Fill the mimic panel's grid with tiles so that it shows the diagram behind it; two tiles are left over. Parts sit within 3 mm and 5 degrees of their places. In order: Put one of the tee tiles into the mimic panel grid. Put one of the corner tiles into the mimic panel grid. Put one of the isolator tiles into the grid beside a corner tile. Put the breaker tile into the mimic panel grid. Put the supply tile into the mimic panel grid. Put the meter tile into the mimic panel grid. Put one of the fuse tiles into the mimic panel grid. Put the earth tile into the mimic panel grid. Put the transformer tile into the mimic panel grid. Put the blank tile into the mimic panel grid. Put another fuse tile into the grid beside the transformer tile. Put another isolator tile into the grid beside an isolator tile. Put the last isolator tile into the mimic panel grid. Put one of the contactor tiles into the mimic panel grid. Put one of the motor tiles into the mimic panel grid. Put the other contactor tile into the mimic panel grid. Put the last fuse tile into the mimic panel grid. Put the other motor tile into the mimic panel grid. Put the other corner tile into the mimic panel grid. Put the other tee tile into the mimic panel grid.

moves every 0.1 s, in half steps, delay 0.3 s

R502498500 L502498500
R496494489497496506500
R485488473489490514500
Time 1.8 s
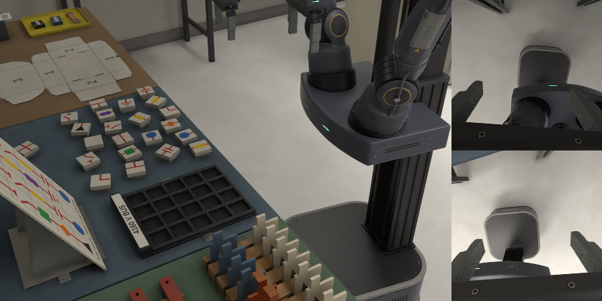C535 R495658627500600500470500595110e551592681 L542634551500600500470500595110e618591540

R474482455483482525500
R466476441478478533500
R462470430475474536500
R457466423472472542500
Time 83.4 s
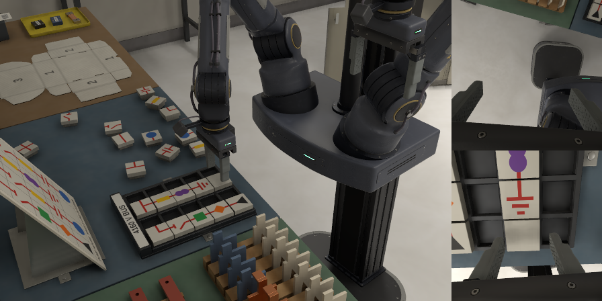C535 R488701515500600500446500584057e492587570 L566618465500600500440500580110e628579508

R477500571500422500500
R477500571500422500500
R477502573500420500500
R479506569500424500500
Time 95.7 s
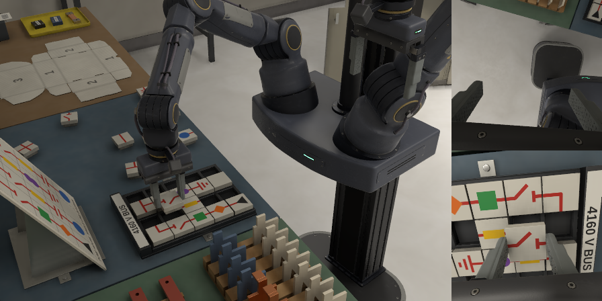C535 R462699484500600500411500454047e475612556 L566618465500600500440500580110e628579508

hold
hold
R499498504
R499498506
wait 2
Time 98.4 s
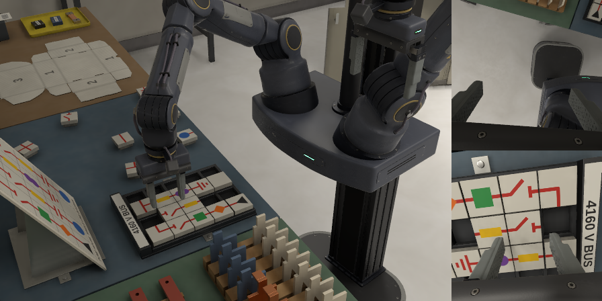C535 R459698488499600500409499459057e474609561 L566618465500600500440500580110e628579508

R422500606500548500500
R422500606502548500500e480488568
R422498606502548500500e482492564
R423498604500548500500
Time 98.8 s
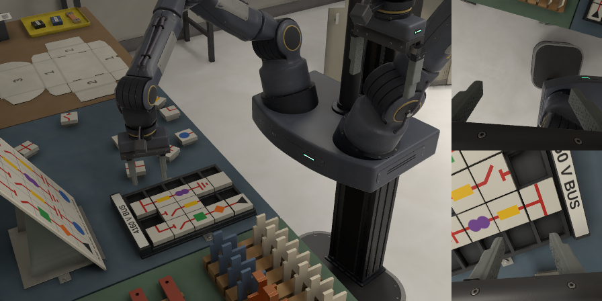C535 R447697504500600499401500484057e471605572 L566618466500600500440500580110e628579508

R424500604500548500500
R424498604500548500500
R425498602500546500500
R422498606500548500500
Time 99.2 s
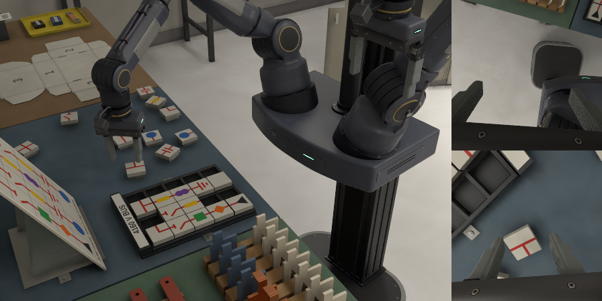C535 R427697529500600500403500525057e467602588 L566618466500600500440500580110e628579508

R422498606500548500500
R423498604500548500500
R425500602500548500500
R425500600502546500500
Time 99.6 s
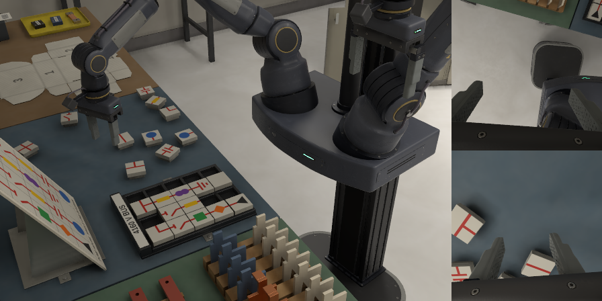C535 R410697551500600500418500557057e464603597 L566618466500600500440500580110e628579508

R423502604502546500500
R425506602500546502500
R432512596500544502500
R443514581500538500500
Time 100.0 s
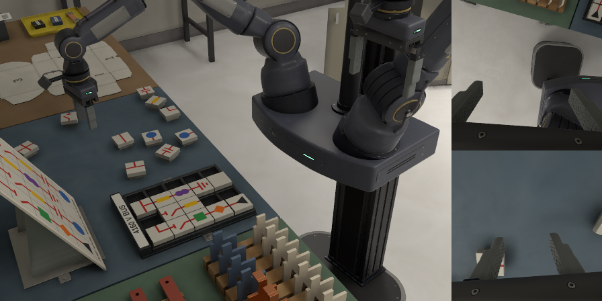C535 R396697571500600500440500580057e461608602 L566617466500600500440500580110e628579508

R455518561500528500500
R470518541500518502500
R486510522502510502500
hold
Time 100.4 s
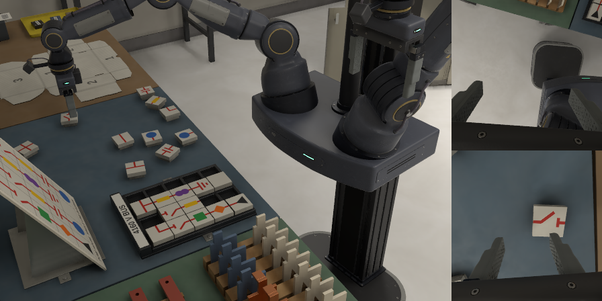C535 R379700592501600499471501596057e453623606 L566617466500600500440500580110e628579508

R502498500
R502498500500500500500
hold
hold
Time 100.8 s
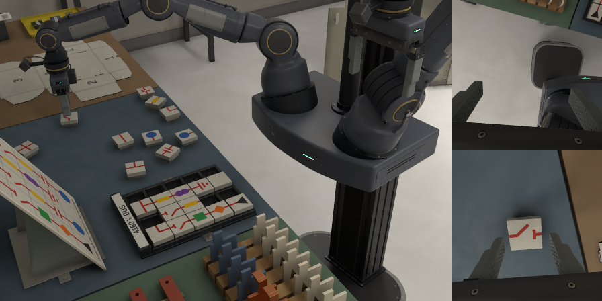C535 R376702596500600500477500597057e452626607 L566617466500600500440500580110e628579508

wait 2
R504498499
hold
R502496498
hold
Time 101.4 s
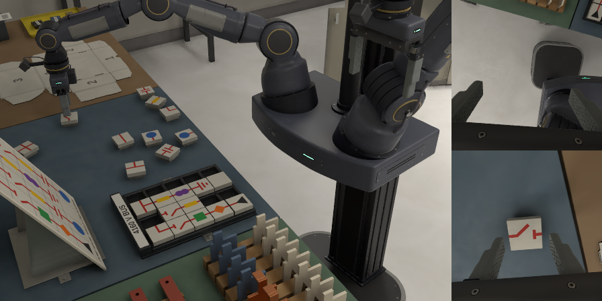C535 R376702596500600500477500597057e452626607 L566617466500600500440500580110e628579508

hold
hold
R502524500
R502546498500500500484
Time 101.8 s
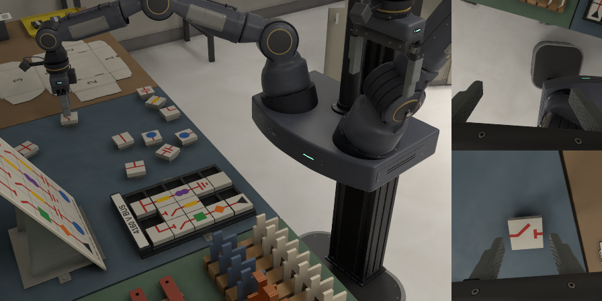C535 R376702596500600500477500597057e452626606 L566617466500600500440500580110e628579508

R502540500
R502518500500500500480
R502504500
hold
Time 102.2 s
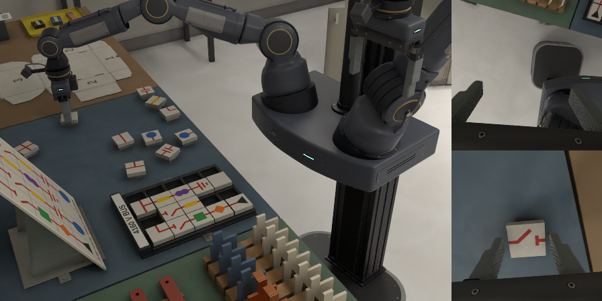C535 R376708596500600500477500597057e451628606 L566617466500600500440500580110e628579508

hold
R504498499
R504480499
R504460499500498502500
R512450488500492502500
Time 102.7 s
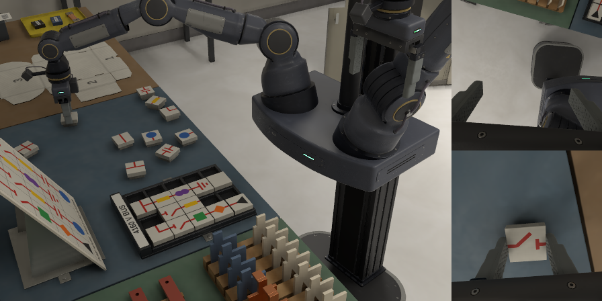C535 R376709596500600500477500597047e451629606 L566617466500600500440500580110e628579508

R525454472500484500500
R541460451500472498500
R557468433500462500500
R572482415500450500500e532440491
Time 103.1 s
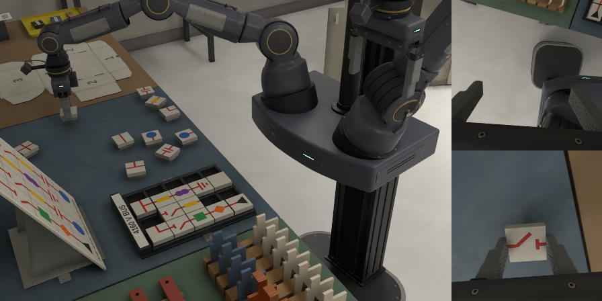C535 R378702594499600500473500596047e453621606 L566617466500600500440500580110e628579508

R580492405500444500500e528450489
R585498399500442500500
R585498397500440500500
R585498399500442500500
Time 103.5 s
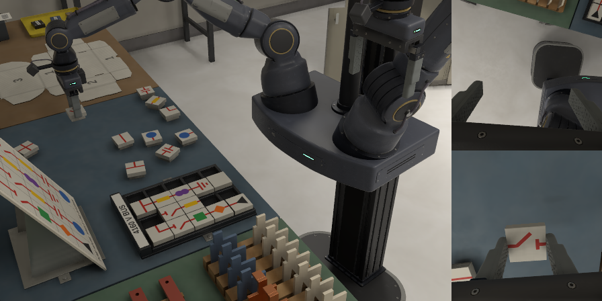C535 R391697578500600500444500583047e460609604 L566617466500600500440500580110e628579508

R585496397500442500500
R585498399500442498500
R585498399500442498500
R585498399498440500500
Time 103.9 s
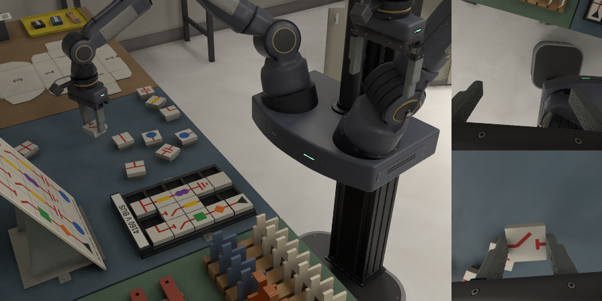C535 R406697559499600500417499555047e464603600 L566618466500600500440500580110e628579508

R585498399498440500500
R585502397500440500500
R585504399500442500500
R577506408498448500500e501518449
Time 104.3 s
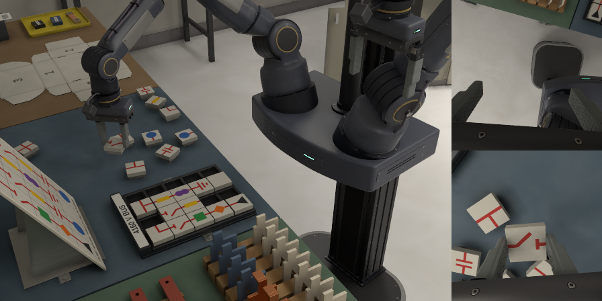C535 R425696537500600500401500514047e467600592 L566618466500600500440500580110e628579508

R567508421498454500500e500522453
R551512440500464500500
R536512460500476500500
R518506481498488500500
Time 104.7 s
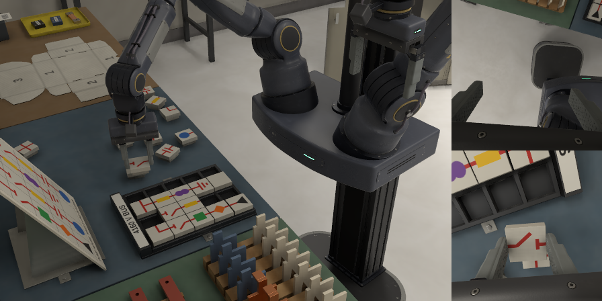C535 R442697516500600500404500472047e468602580 L566618465500600500440500580110e628579508

hold
hold
hold
hold
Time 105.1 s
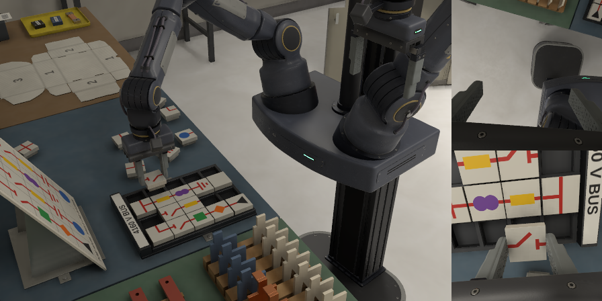C535 R450700506500600500412500453047e469606574 L566618465500600500440500580110e628579508

hold
R501500504
hold
R499498504
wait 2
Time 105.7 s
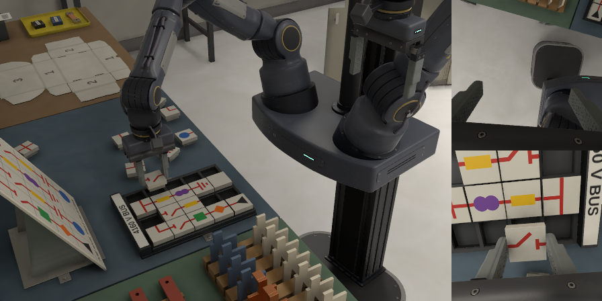C535 R450700506500600500411500453047e469605574 L566618466500600500440500580110e628579508

hold
R502514502
R502528500
R502534500
R502528502500500500510
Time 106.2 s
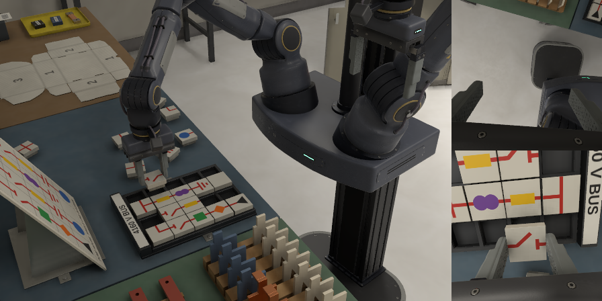C535 R450700506500600500411500454047e469605574 L566618466500600500440500580110e628579508

R502520502500500500508
R500510502
R500504502
R502498502
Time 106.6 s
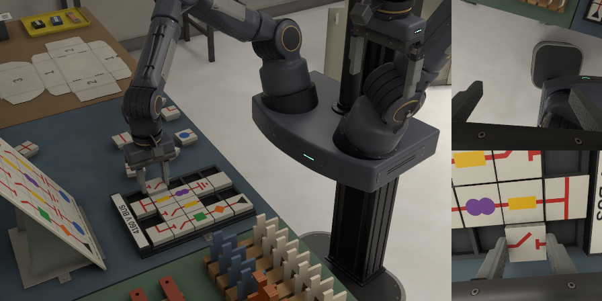C535 R450706506500600500411500453047e468608572 L566618465500600500440500580110e628579508

R502484502
R501468504
R499464518500506500500
R496466536500512500500
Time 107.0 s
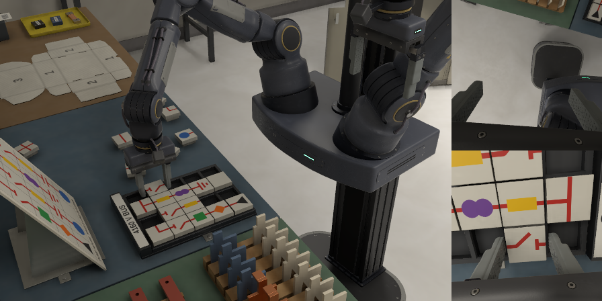C535 R450708506500600500411500454055e468608572 L566618466500600500440500580110e628579508

R489466563500522500500
R486468587500532500500
R485480607500540500500
R482492623500544500500
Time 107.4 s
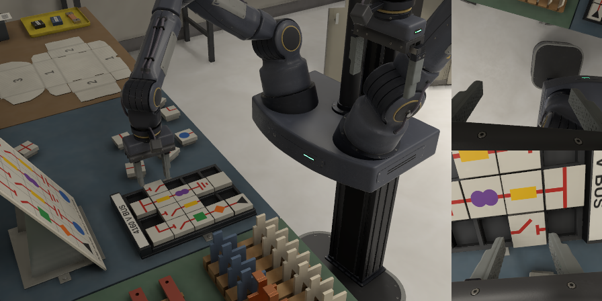C535 R450700511500600500409500459055e469602579 L566618465500600500440500580110e628579508

R479498630500546500500
R481498631500548500500
R481498627502546500500
R479500628502546498500
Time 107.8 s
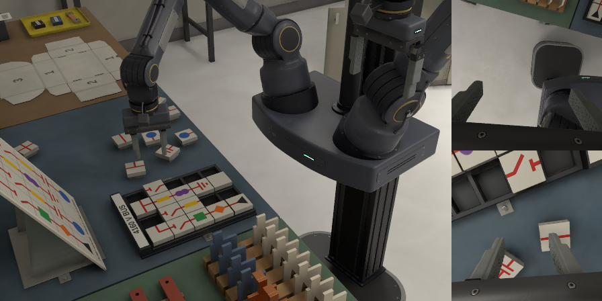C535 R445697535500600499401500489055e474593596 L566618466500600500440500580110e628579508

R479500630500546498500
R481500629500546500500
R481498627500546500500
R481498629502548500500
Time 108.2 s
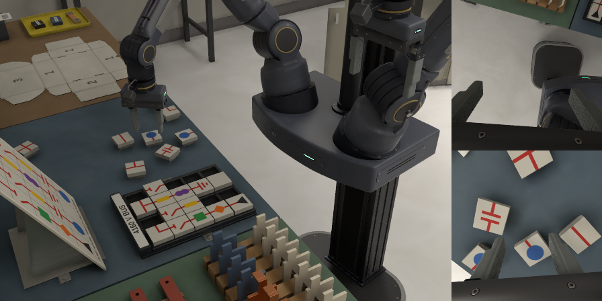C535 R441697563500600500403500524055e480587610 L566618466500600500440500580110e628579508

R481498631502548500500
R481500627500546500500
R481502631500546500500
R481504627500546500500
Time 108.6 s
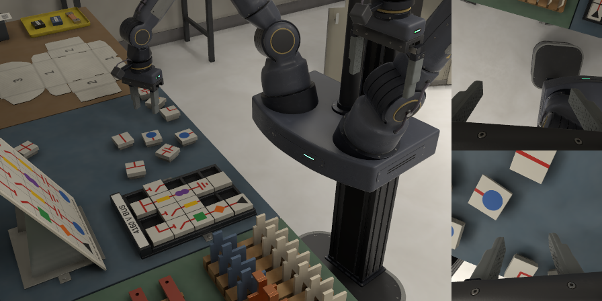C535 R437697588500600500415500553055e485585618 L566618466500600500440500580110e628579508

R483510617500542500500
R484516599502536500500
R488518577502528500500
R492518554500520500500e486516520
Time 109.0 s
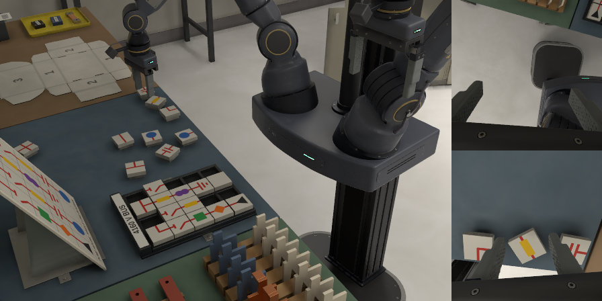C535 R431698618500600499442501581055e487586626 L566617466500600500440500580110e628579508

R497512526
R501502508
hold
hold
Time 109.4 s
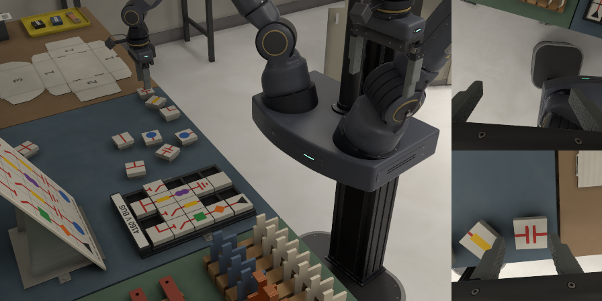C535 R429702632500600499457501590055e485588629 L566617466500600500440500580110e628579508

hold
hold
R502498498
R503498496
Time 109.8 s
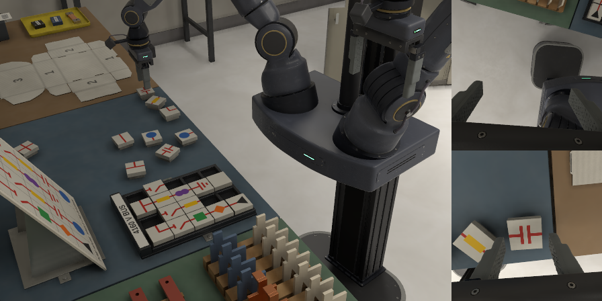C535 R429702633500600500458500591055e485589629 L566617466500600500440500580110e628579508

hold
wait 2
R502524500
R502546500500502500486
R502540500
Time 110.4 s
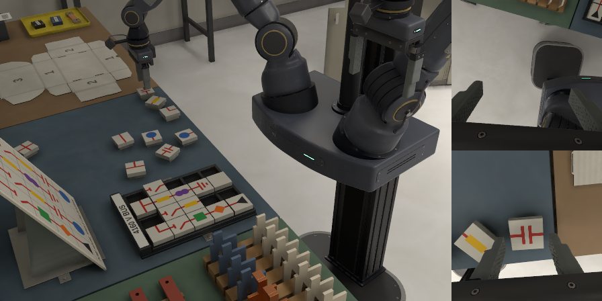C535 R429702633500600500458500591055e485589629 L566617466500600500440500580110e628579508

R502520500500500500482
hold
hold
hold
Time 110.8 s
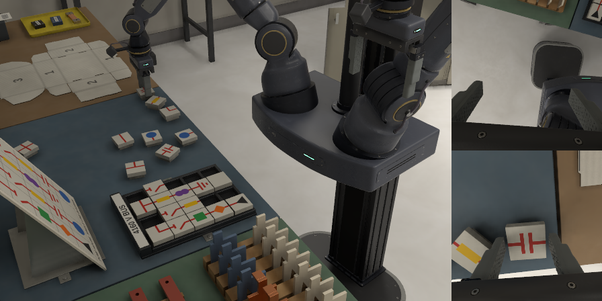C535 R429709633501600500459501591051e481592629 L566617466500600500440500580110e628579508

R504500501
R504482501
R505460497
R507450485502494502500
R514454468500486500500
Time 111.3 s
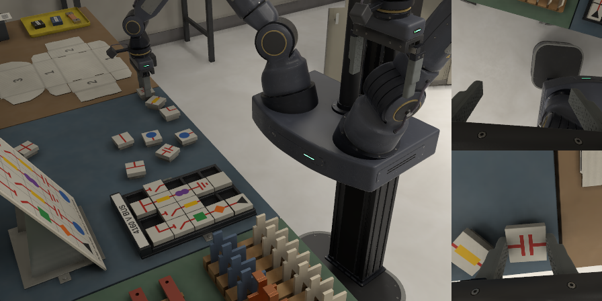C535 R429709633501600500458501591047e481592629 L566618466500600500440500580110e628579508

R522462445500478500500
R530470424500470500500
R538482403500460500500
R542494390500456500500
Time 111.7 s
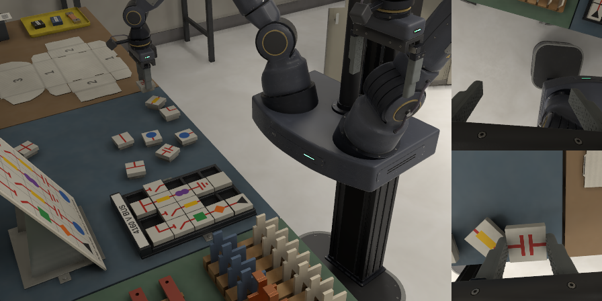C535 R431700628500600500452500588047e486587628 L566617466500600500440500580110e628579508

R543498384500454500500
R545498384500452500500
R545498386498452500500
R545500384498454500500
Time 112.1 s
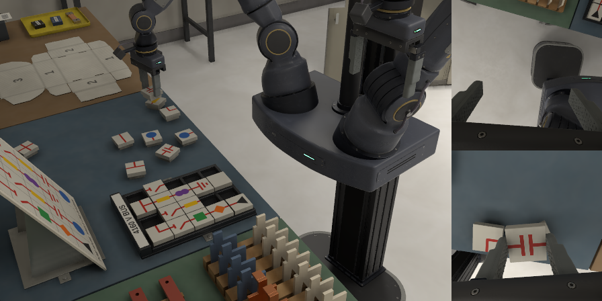C535 R439697606500600500428499570047e491583624 L566617466500600500440500580110e628579508

R543500384500454500500
R543498386500454500500
R545498386498454498500
R545498384498452498500
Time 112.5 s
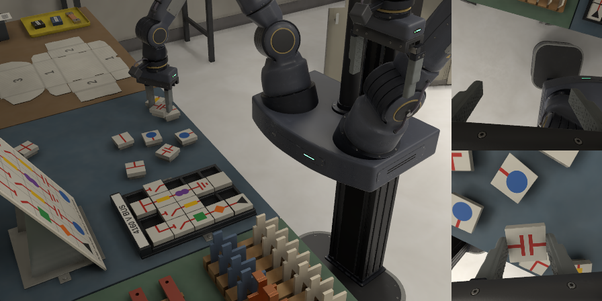C535 R450697578499600500407499536047e489582617 L566617466500600500440500580110e628579508

R545500384500452500500
R544500388500454502500e468522441
R545500384498454500500
R542502388498454500500
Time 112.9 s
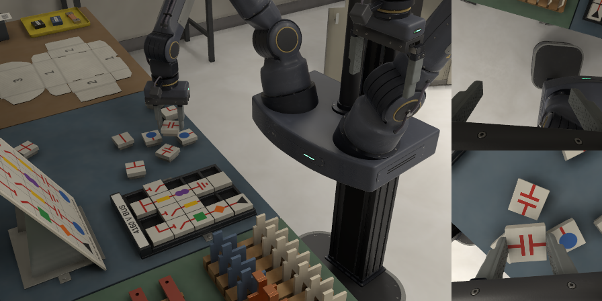C535 R458697556500600500400500506047e484584609 L566618466500600500440500580110e628579508

R539506397498458500500
R534510413500464500500
R526512434500472500500
R518510456498482500500
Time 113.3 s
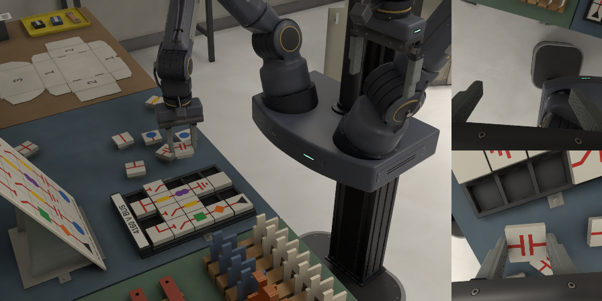C535 R467697531500600500404500471047e478590594 L566618466500600500440500580110e628579508

R510506477498490500500
hold
hold
hold
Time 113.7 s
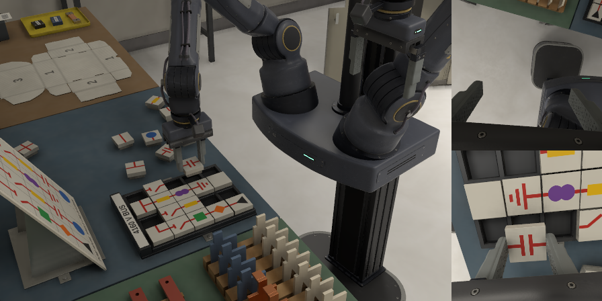C535 R472700518500600500411500454047e475595582 L566618465500600500440500580110e628579508

hold
hold
R499498506
hold
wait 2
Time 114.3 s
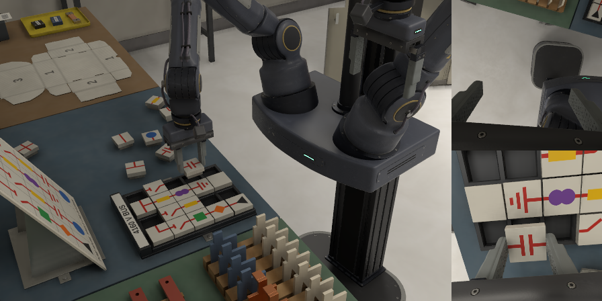C535 R472700518500600500412500453047e475595581 L566618466500600500440500580110e628579508

R502514500
R504528501
R504532501
R500528502498500502510
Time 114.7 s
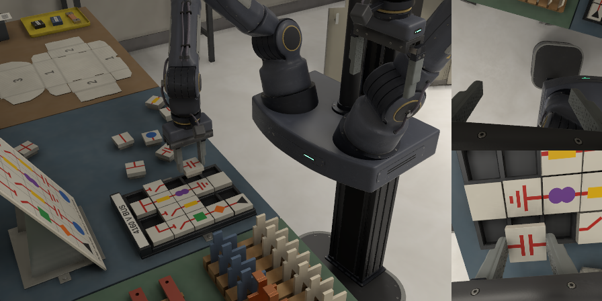C535 R472700518500600500412500453047e475596581 L566618466500600500440500580110e628579508

R500520502
R502510502500500500500
R502504502
R502498502
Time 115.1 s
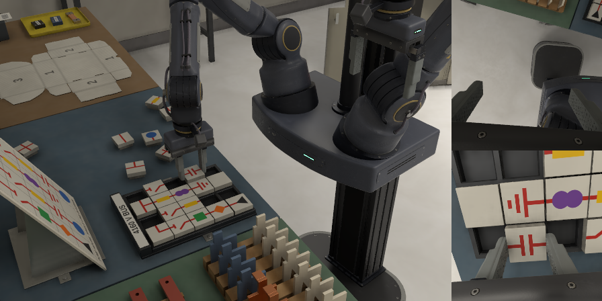C535 R472707518500600500412500453047e473598578 L566618465500600500440500580110e628579508

R502484502
R502468502500502500500
R501462508500512500500
R500464514500524500500
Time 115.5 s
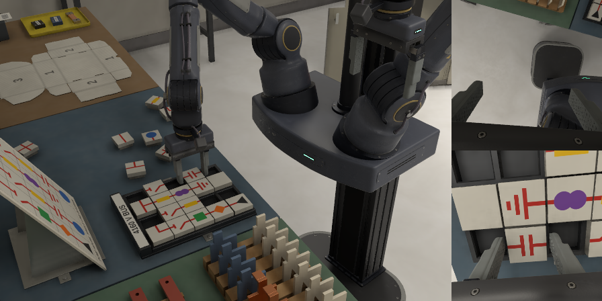C535 R473708518500600500412500453057e473598578 L566618466500600500440500580110e628579508

R497468526500542500500
R496470534500558500500
R494480544500574500500
R495492550500586500500
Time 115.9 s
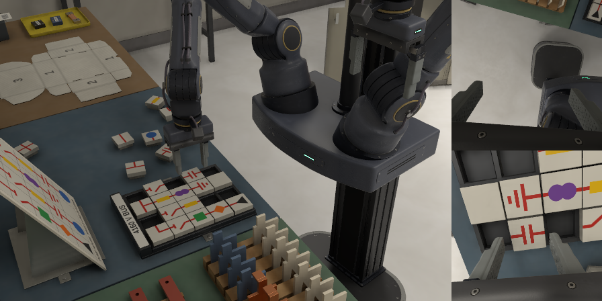C535 R472700520500600500406500465057e477593583 L566618466500600500440500580110e628579508

R493498550500590500500
R494498548500588500500
R495500550500590500500
R495500552500590500500
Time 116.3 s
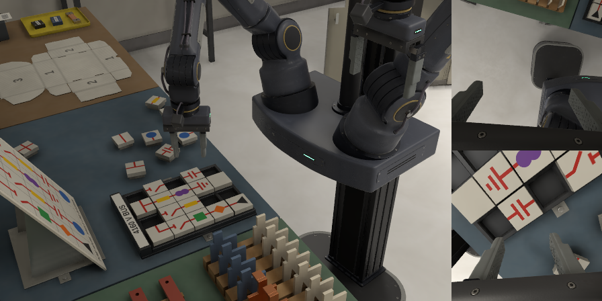C535 R471697529500600500402500522057e483587588 L566618466500600500440500580110e628579508

R495498552500590498500
R493498552500590498500
R493500550500590500500e517486521
R495500550500590500500
